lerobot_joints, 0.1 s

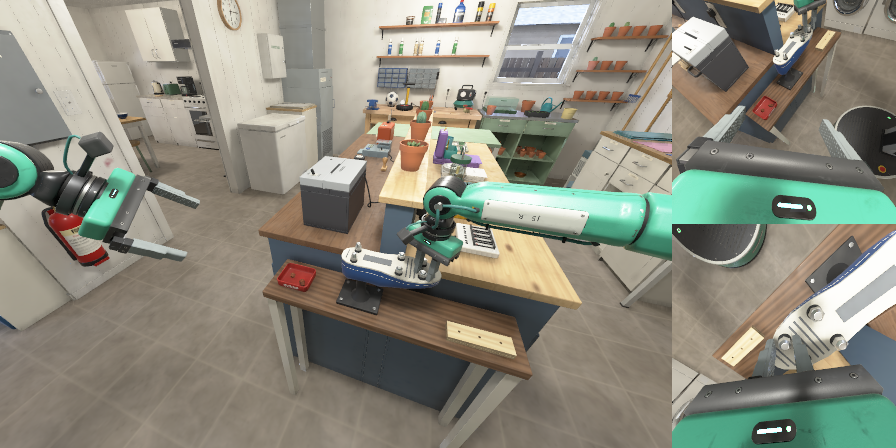R joints 105 36 -105 100 -80 82 -73, 592 -160 190, 0 0 -100, 72 70 0, 25. L joints 36 86 -9 124 118 -67 137, 470 324 373, 41 -64 -65, -91 -26 -32, 110. Torso joints 588. Base. Camera 143 11 618, 83 9 -55, 11 -99 0
{"right_j1.pos": 104.9, "right_j2.pos": 36.5, "right_j3.pos": -105.2, "right_j4.pos": 99.9, "right_j5.pos": -79.5, "right_j6.pos": 81.7, "right_j7.pos": -73.0, "right_grip.pos": 23, "left_j1.pos": 36.2, "left_j2.pos": 85.8, "left_j3.pos": -9.1, "left_j4.pos": 123.9, "left_j5.pos": 118.5, "left_j6.pos": -67.1, "left_j7.pos": 136.6, "left_grip.pos": 100, "t1.pos": 588.0, "forward.pos": 0.0, "left.pos": 0.0, "turn_left.pos": 0.0}

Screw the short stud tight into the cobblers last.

{"right_j1.pos": 104.8, "right_j2.pos": 36.5, "right_j3.pos": -105.3, "right_j4.pos": 99.9, "right_j5.pos": -79.5, "right_j6.pos": 81.8, "right_j7.pos": -73.1, "right_grip.pos": 23, "left_j1.pos": 36.3, "left_j2.pos": 85.7, "left_j3.pos": -9.1, "left_j4.pos": 123.9, "left_j5.pos": 118.5, "left_j6.pos": -67.1, "left_j7.pos": 136.6, "left_grip.pos": 100, "t1.pos": 588.0, "forward.pos": 0.1, "left.pos": 0.2, "turn_left.pos": 0.0}
